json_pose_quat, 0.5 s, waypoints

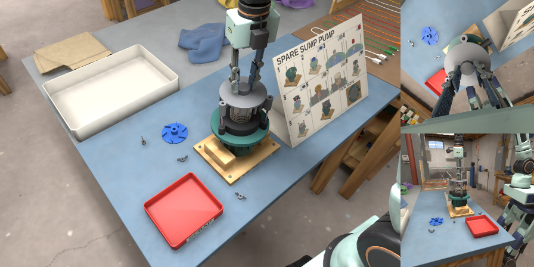R 489 -62 276, 1 0 -100, -22 -97 -1, 34. Base. Camera 65 292 724, 57 -30 -76, -50 -87 -3
{"arm": {"position": [0.489, -0.062, 0.276], "rotation": [0.002, -0.994, 0.113, -0.006], "gripper": 0.034}, "base": [0.000, 0.000, 0.000]}

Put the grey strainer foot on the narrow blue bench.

{"arm": {"position": [0.502, 0.000, 0.326], "rotation": [0.002, -0.994, 0.110, -0.005], "gripper": 0.024}}
